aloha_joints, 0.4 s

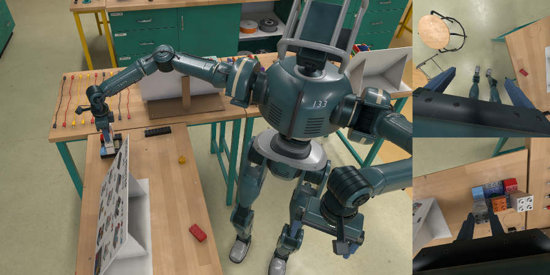R joints 53 96 -76 62 -75 72 16, 265 -721 121, 1 1 -100, -79 -62 -1, 31. L joints 116 28 -101 73 -68 98 -135, 530 159 371, 0 0 -100, 0 -100 0, 110. Torso joints 492. Base. Camera 969 69 1044, -66 -30 -69, -43 90 1
[2.027, 0.481, -1.760, 1.274, -1.194, 1.715, -2.359, 1.00, 0.922, 1.674, -1.324, 1.081, -1.305, 1.254, 0.275, 0.28, 0.492, 0.000, 0.000, 0.000]

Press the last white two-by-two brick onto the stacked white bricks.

[2.027, 0.480, -1.760, 1.273, -1.194, 1.715, -2.359, 1.00, 0.919, 1.661, -1.323, 1.067, -1.310, 1.249, 0.275, 0.00, 0.492, 0.000, 0.000, 0.000]
